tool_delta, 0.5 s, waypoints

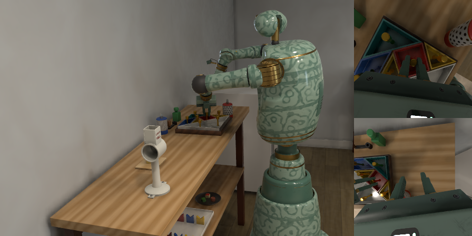R 185 538 2355, -41 91 8, 21 0 98, 40. L 128 649 2166, 2 91 40, 100 0 -6, 17. Base. Camera 709, -2 29 96, 100 7 0

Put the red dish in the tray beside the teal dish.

R500500500 L499501501500500500523 B500500500
